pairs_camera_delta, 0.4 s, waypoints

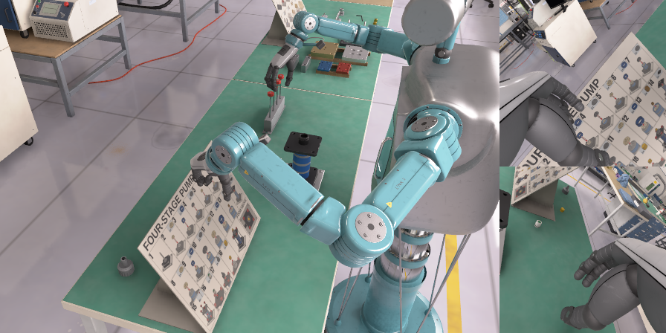R 107 -283 1556, 0 80 60, -83 33 -44, 41, tips 15 19 124, 24 75 126, 7 75 125. L -84 50 1032, 8 71 70, 79 38 -48, 44, tips 15 -6 124, 15 -87 125, 6 -44 74. Base. Camera 1783, 0 -79 -62

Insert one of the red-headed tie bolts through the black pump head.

R: position x=-27 y=-53 z=+83 rotation rx=+1.1 ry=+6.5 rz=+5.4 grip=+1 thumb thumb_x=+0 thumb_y=+0 thumb_z=+0 index index_x=+0 index_y=+0 index_z=+0 middle middle_x=+0 middle_y=+0 middle_z=+0 | L: position x=+0 y=+0 z=+0 grip=-1 thumb thumb_x=+0 thumb_y=+0 thumb_z=+0 index index_x=+0 index_y=+0 index_z=+0 middle middle_x=+0 middle_y=+0 middle_z=+0 | base forward=+0 left=+0 turn_left=+0.0
